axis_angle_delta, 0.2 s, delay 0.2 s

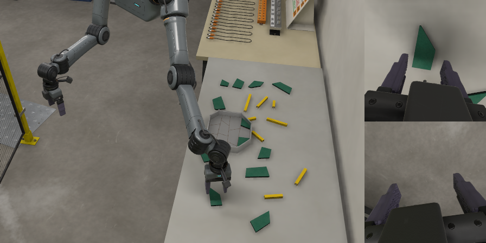R 491 -101 59, 0 0 -100, 0 -100 0, 94. L 279 763 58, -1 0 -100, -80 60 1, 58. Base. Camera 1068 1421 1301, -51 -55 -66, -74 67 1

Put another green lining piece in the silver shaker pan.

right position: 0.0 0.0 0.0
left position: 0.2 0.1 -3.7; rotation: 0.01 -0.40 -0.92 0.5
